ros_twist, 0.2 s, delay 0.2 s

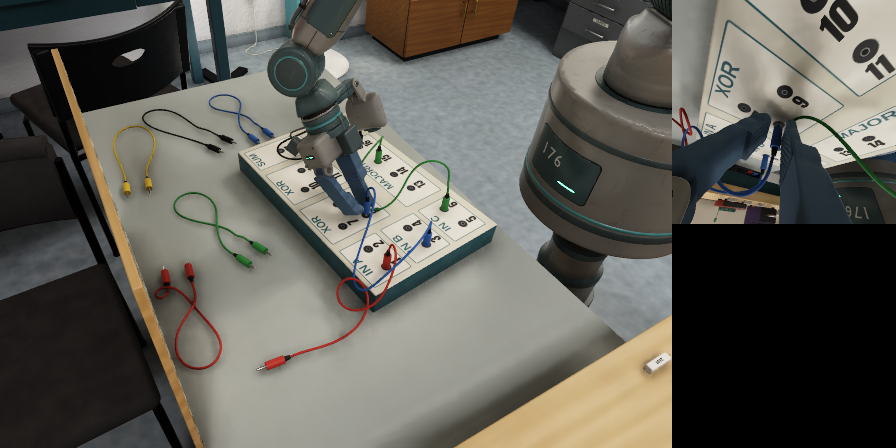R 524 -62 825, -32 39 -86, -83 -56 5, 18. Base. Camera 822 519 1402, -28 -66 -70, -93 37 3

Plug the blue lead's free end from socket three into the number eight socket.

twist: {linear: {x: -0.012, y: 0.021, z: 0.014}, angular: {x: -0.70, y: -0.44, z: -0.01}}
gripper: {position: 0.024}
cmd_vel: {linear: {x: 0.000, y: 0.000}, angular: {z: 0.00}}
